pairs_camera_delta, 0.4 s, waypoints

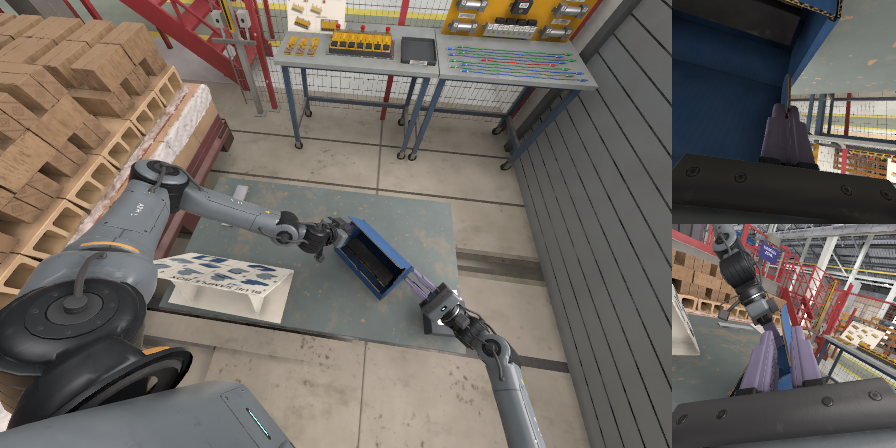R 212 148 664, -72 -68 13, 66 -73 -18, 18. L 45 14 830, 54 -12 84, -71 -59 37, 2. Base. Head 41 62. Camera 893, 0 -47 -88

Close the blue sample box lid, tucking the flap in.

R: position x=-9 y=-13 z=+7 rotation rx=+0.0 ry=-0.2 rz=-0.5 grip=+24 | L: position x=+1 y=+2 z=+2 rotation rx=+0.1 ry=-0.3 rz=+0.2 grip=-1
